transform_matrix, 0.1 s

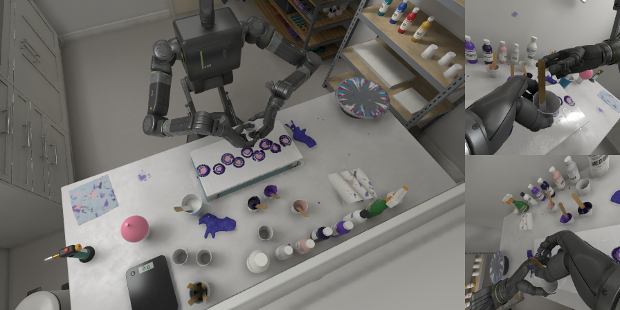R 524 3 295, -24 93 -28, 83 5 -55, 30, tips 15 24 125, 24 69 126, 6 70 125, -10 40 66, -21 39 60. L 470 17 228, -14 -81 -57, -99 17 0, 45, tips 15 -14 124, 21 -75 125, 4 -74 125, -13 -70 122, -28 -71 109. Base. Camera 977 -279 1097, -43 18 -89, 38 92 0
right matrix: 0.499 0.834 -0.236 0.524 0.363 0.046 0.931 0.003 0.787 -0.550 -0.280 0.295; gripper: 0.030; thumb: 0.015 0.024 0.125; index: 0.024 0.069 0.126; middle: 0.006 0.070 0.125; ring: -0.010 0.040 0.066; little: -0.021 0.039 0.060
left matrix: -0.097 -0.986 -0.138 0.470 -0.563 0.169 -0.809 0.017 0.820 -0.001 -0.572 0.228; gripper: 0.045; thumb: 0.015 -0.014 0.124; index: 0.021 -0.075 0.125; middle: 0.004 -0.074 0.125; ring: -0.013 -0.070 0.122; little: -0.028 -0.071 0.109
base: 0.000 0.000 0.000

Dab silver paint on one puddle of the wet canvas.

right matrix: 0.499 0.834 -0.237 0.521 0.363 0.047 0.930 0.013 0.787 -0.550 -0.280 0.292; thumb: 0.015 0.025 0.125; ring: -0.010 0.041 0.066; little: -0.021 0.039 0.059
left matrix: -0.096 -0.986 -0.139 0.470 -0.563 0.169 -0.809 0.017 0.821 0.001 -0.572 0.228; gripper: 0.031; thumb: 0.015 -0.022 0.123; index: 0.021 -0.071 0.125; middle: 0.004 -0.072 0.125
